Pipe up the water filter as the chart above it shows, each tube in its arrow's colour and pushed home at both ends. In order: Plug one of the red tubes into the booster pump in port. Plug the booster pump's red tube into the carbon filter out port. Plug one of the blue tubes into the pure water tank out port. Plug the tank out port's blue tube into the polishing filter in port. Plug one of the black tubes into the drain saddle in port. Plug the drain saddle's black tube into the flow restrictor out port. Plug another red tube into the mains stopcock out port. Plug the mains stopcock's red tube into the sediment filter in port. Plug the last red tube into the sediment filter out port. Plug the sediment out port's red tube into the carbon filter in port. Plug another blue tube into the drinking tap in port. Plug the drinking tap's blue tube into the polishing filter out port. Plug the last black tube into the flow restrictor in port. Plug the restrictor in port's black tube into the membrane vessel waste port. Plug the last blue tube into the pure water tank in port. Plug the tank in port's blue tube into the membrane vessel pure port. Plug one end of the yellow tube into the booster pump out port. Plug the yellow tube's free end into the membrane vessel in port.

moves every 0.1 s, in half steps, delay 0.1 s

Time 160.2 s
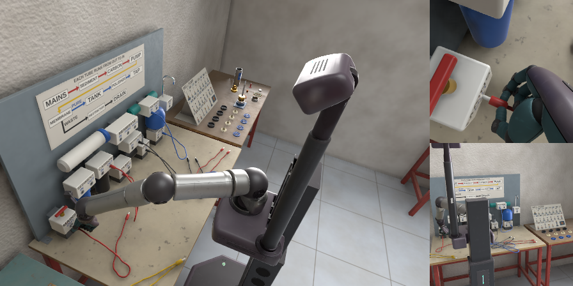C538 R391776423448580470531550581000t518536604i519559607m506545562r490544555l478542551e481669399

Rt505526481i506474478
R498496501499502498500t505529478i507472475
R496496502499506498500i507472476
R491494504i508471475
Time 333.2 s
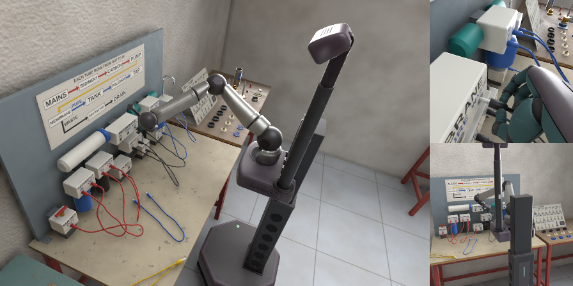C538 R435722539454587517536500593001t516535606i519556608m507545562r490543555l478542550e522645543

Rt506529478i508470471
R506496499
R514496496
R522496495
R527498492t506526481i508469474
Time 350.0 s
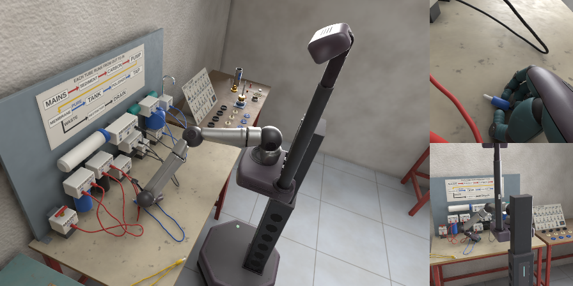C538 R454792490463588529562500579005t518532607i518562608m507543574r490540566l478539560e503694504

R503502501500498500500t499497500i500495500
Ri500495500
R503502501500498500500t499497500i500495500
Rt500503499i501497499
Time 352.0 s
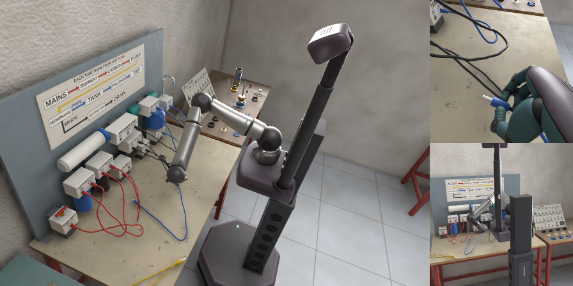C538 R485757499456588520554509583000t519536605i519558608m507545562r490542556l478542551e511659532

R625440612494472507500e600404615
R610448628493470508500e625404621
R595454642492470506500e654400622
R569460653490476507500t503527479e680402616
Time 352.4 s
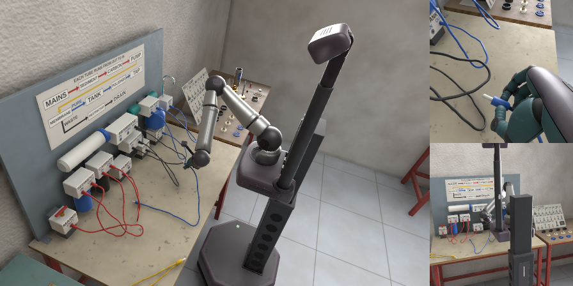C538 R502748516450586509541514590000t519537604i518559607m507545562r490543556l478542551e528645550

R544464660489482505500t503524483i507472479m500500499r500501499e697408600
R507472661489494505500t502521486i506475482m500501498r500501498l500501498e684426577
R473478659489502505500t501517489i505478486e656448555
R439490652489512505500t500513492i504482489r500501498l500501499e608480539
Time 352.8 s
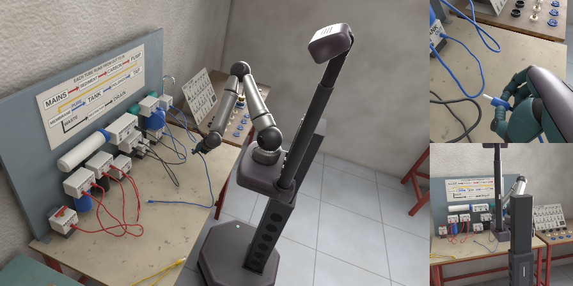C538 R505744540447585501535521592001t519537605i518558608m507546561r490544555l478543549e556632564

R416502645489516505500t500513493i503483490m500500501r500501500l500500501e561508534
R402522632491518504500t501517490i504481487m500499501r500500501e513538534
R393542623495516504500t502521487i505478484m500499502l501499501e478562534
R392566610t503524484i505476482
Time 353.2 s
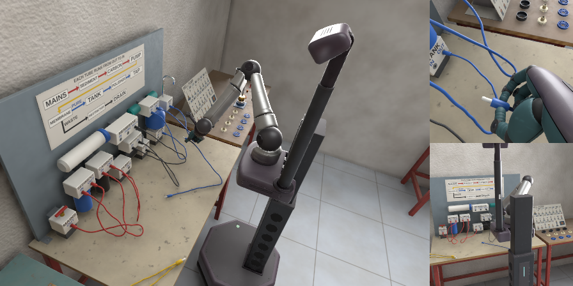C538 R491746561446584501542526587001t518535605i519557608m507545562r490544555l477542550e562636569

R392582601t504526481i506474479
R399598592500500500500t504529478i507472476
R405606591502496499500t505530476i508471474l500500501
R412614592502490499500t504529477e445616520
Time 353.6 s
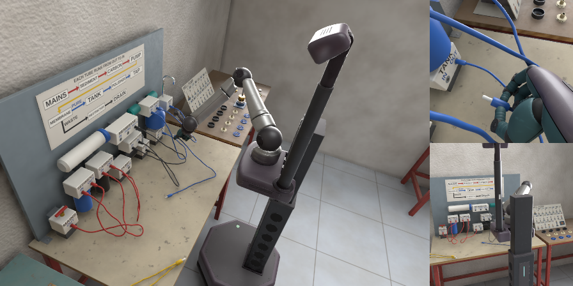C538 R475759576445584501543527586000t519537605i518558608m507545562r490544555l478542550e553650573

R419614593503486501500
R433602585501484502500
R450584569501486502500
R470556544500490500500
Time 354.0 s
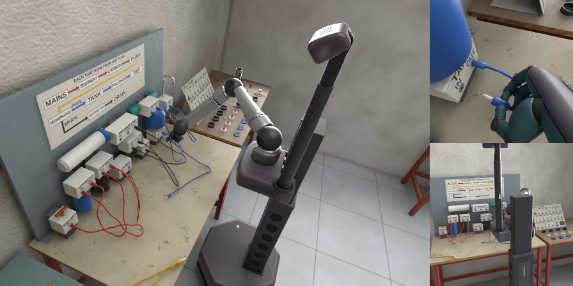C538 R464775590445584498536526589000t519537604i518559607m507545562r490544556l478542551e547666576

R484530523
hold
Rt503525481i507471477l501500500
Rt502522485i506473481m500501498r500500498l500501499
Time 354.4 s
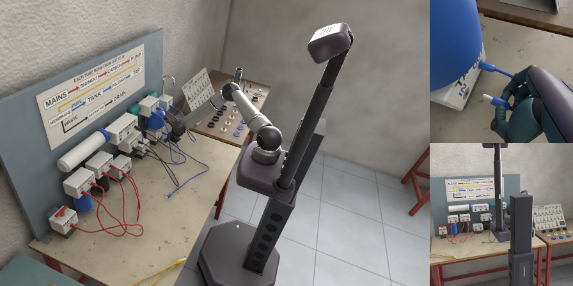C538 R462779593446584496534526590000t519537604i518559607m507545562r490544556l478542551e546669576

Rt501519488i505476484r500501498l500501498
Rt501515491i504480488m500501498
Rt501512493i504483490
R501498497t501513492m500499501r500500501l501499501
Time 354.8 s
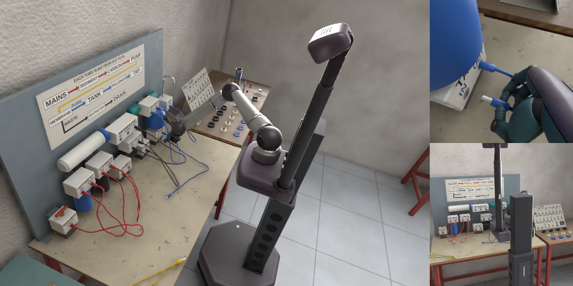C538 R462779593446584496534526590001t519536605i518558608m507546560r490544554l477543549e546669576

R498498496
hold
hold
hold
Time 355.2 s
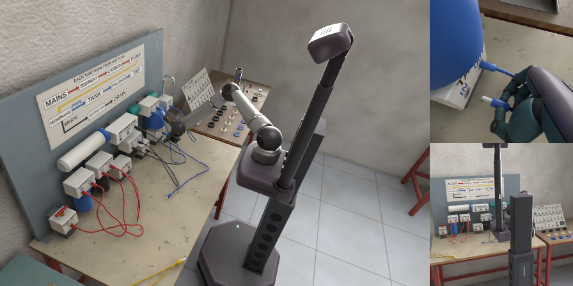C538 R461779592446584496534526590001t519535605i518557608m507545562r490544555l478542550e546669575

hold
R484498507499496492500
R467498515496494486500
R461496515496494486500
R468498512
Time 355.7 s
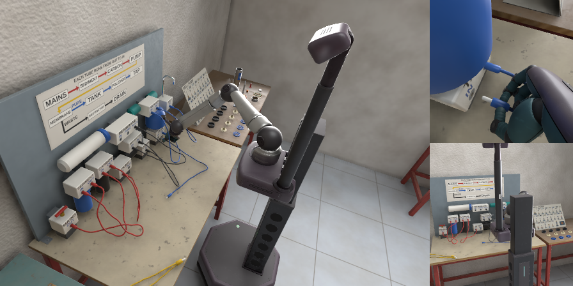C538 R458779594450586494534526591001t519535605i518557608m507545562r490544555l478542550e543671574

R479498507
R485498505
hold
R494498501500500500500
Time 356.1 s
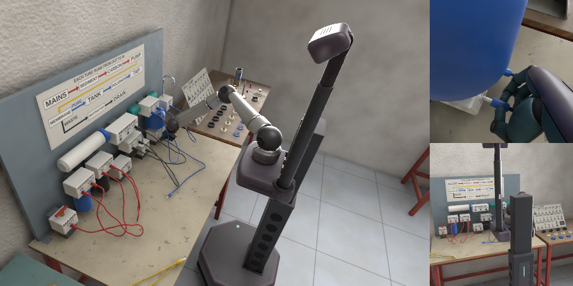C538 R455779595452587493533526591001t519535605i518557608m507545562r490544555l478542550e541672573

hold
Rt502518490i505481487m500500501r500499500l500500501
Rt502521488i505478484
Rt503524485i506476481
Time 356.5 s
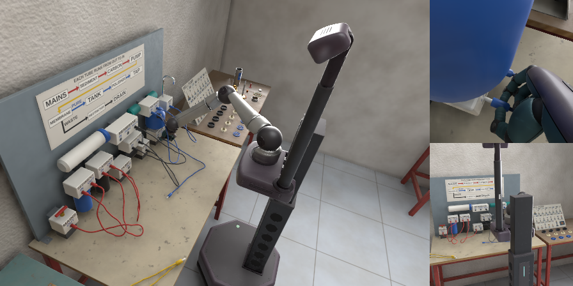C538 R455779595452587493534526591001t519535605i518557608m507545562r490543555l478542551e541672573

Rt504528480i507473476
R497496499500504500500t505530477i508471473
R496496500499506498500
R492496501499508498500
R487496501t504528478
